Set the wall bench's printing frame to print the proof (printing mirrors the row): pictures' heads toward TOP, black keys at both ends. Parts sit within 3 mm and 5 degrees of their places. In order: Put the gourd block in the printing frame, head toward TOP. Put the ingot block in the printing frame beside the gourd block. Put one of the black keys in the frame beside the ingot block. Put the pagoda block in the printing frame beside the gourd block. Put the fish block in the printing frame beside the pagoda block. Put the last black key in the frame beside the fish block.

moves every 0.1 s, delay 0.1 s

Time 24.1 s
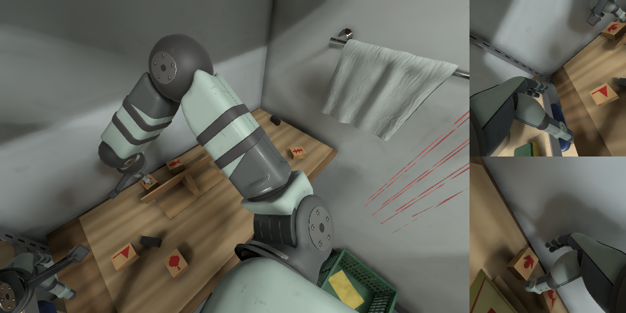C548 R420631343513598516424500565072t513497604i520582605m505581605r492534555e479532319 L413603266500600500585500448081t513510603i518411604m503411605r489410602e429513200 E441549

hold
hold
hold
R500506501500499500500
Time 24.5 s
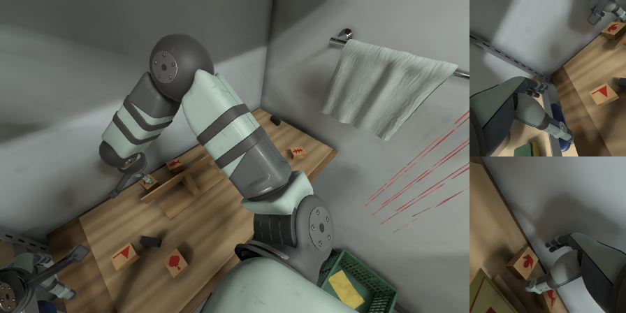C548 R420631343513598515424500565072t513497604i520582605m505581605r492534555e479532319 L413603266500600500585500448081t513510603i518411604m503411605r489410602e429513200 E441549

R499514502
R499522503499498501500
R500527504
R501524503500499500500
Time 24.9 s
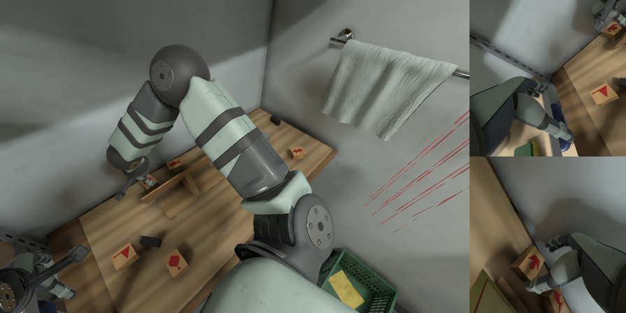C548 R419638345512598515422500563072t513497604i520582605m505581605r492534555e477536321 L413604266500600500585500448081t513510603i518411604m503411605r489410602e429513200 E441549

R501516500
R500508498
hold
R501499499
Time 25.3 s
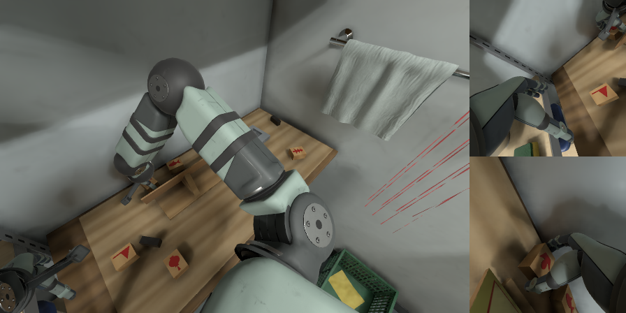C548 R419645345512598515422500563072t513497604i520582605m505581605r492534555e474541323 L413603266500600500585500448081t513510603i518411604m503411605r489410602e429513200 E441549

hold
Rt500502500i500498500m500498500
Rt500506500i500495500m500495500
hold
Rt500505500i500495500m500495500
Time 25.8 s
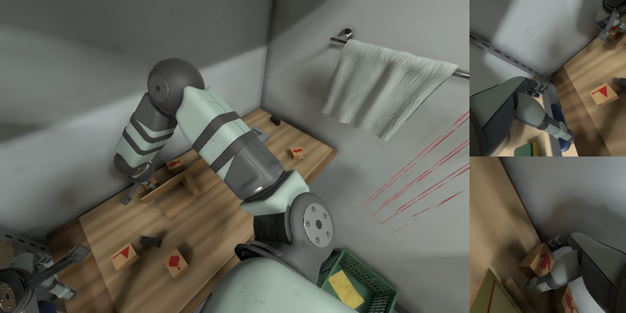C548 R419644345512598515422500563068t513499604i520579605m505579605r492534555e474541323 L413603266500600500585500448081t513510603i518411604m503411605r489410602e429513200 E441549

Rt500505500i500495500m500495500
Rt500505500i500495500m500495500
Rt500505500i500495500m500495500
Rt500501500i500495500m500495500
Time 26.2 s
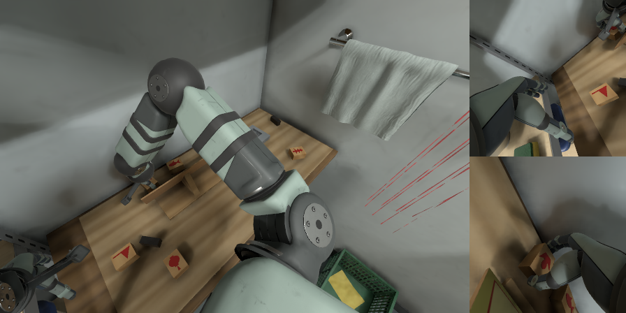C548 R419644345512598515422500563054t513506604i520572605m505572605r492534555e474541323 L413603266500600500585500448081t513510603i518411604m503411605r489410602e429513200 E441549

Rt500505500i500498500m500498500
Rt500516499i500494500m500494499r500500498
Rt501526496i499490499m500490498
Rt502528495i499488499m500488497r500500498
R501498499t502528495i499486499m499486497r500500498
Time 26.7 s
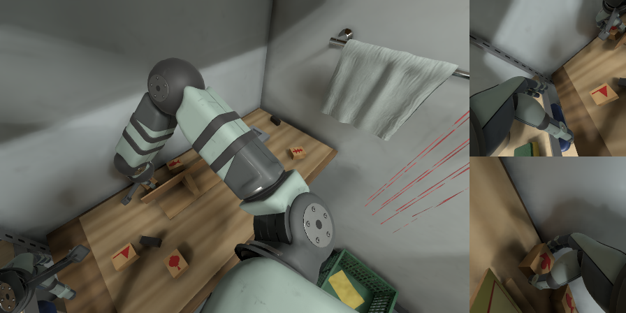C548 R419644345512598515422500563051t513508604i520571605m506571605r492534553e474541323 L413603266500600500585500448081t513510603i518411604m503411605r489410602e429513200 E441549

R501491499r500500498
R501482500r500500498e508491501
R506467502m500486497r500500498e517482501
R513457507500501500500e526474501
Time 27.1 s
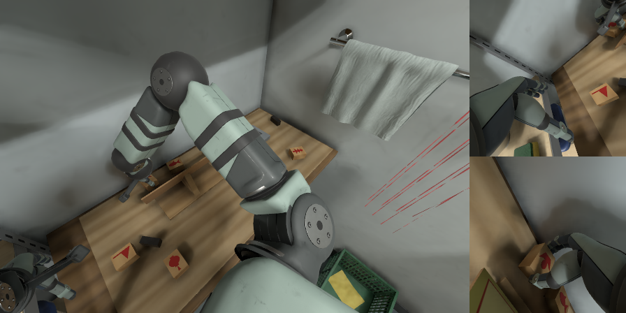C548 R420639345513598515422500562051t513508605i520571605m505571605r492534551e476538323 L413604266500600500585500448081t513510603i518411604m503411605r489410602e429513200 E441549

R527463516500502500500r500500498
R541476526500502500500
R547484531500502500500
R548488532500502500500r500501498
